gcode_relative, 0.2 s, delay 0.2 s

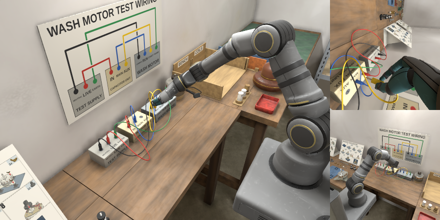R 599 -24 176, 73 -2 -69, 5 100 2, 1, tips 14 29 105, 14 48 106, 5 37 56. Base. Camera 109 621 742, 46 -66 -60, -83 -56 0

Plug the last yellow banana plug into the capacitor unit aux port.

G91 G1 X12.6 Y0.6 Z-29.4 A0.0 B0.0 C0.0 S0.0
M100 (thumb) -0.8 2.4 -0.2
M100 (index) 0.0 -2.1 0.0
